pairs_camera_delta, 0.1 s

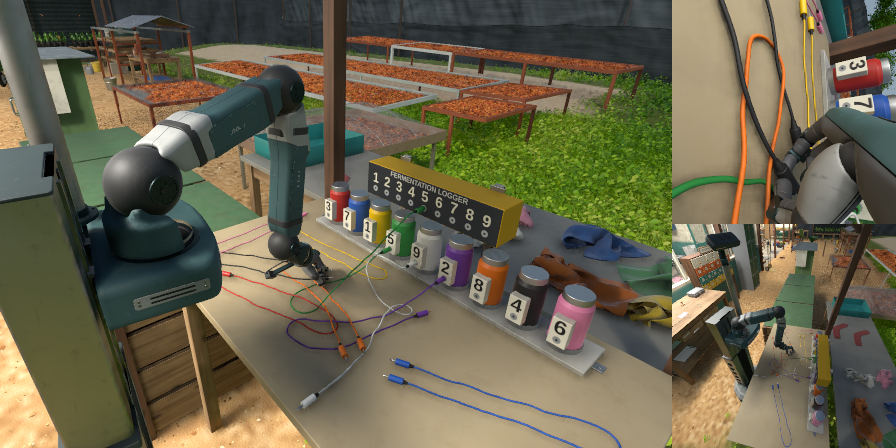R -33 164 1170, 50 78 39, 4 -46 88, 0, tips 15 35 105, 18 57 108, 5 41 64. Base. Camera 1540, 0 -89 -46

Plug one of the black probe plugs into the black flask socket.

position x=+1 y=-9 z=-5 thumb thumb_x=+6 thumb_y=+22 thumb_z=-13 index index_x=+5 index_y=-21 index_z=-15 middle middle_x=+0 middle_y=+0 middle_z=+0 | base forward=+0 left=+0 turn_left=+0.0
